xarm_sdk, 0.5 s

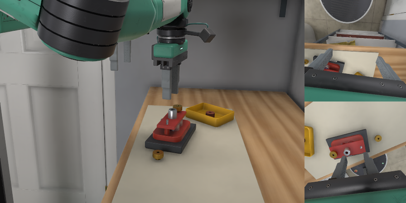R 487 5 147, 1 1 -100, -17 -99 -1, 42. L 313 151 181, 0 0 -100, 0 100 0, 110. Camera 621 -777 382, -21 93 -31, 97 23 1
right.set_servo_cartesian([486.7, 4.6, 147.2, -179.6, -0.4, -9.8])
right.set_gripper_position(321)
left.set_servo_cartesian([312.8, 150.6, 181.3, -179.9, -0.1, -180.0])
left.set_gripper_position(850)

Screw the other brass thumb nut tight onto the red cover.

right.set_servo_cartesian([478.5, -80.3, 77.3, -180.0, -0.3, 42.3])
left.set_servo_cartesian([312.8, 150.2, 181.4, -180.0, -0.1, -180.0])
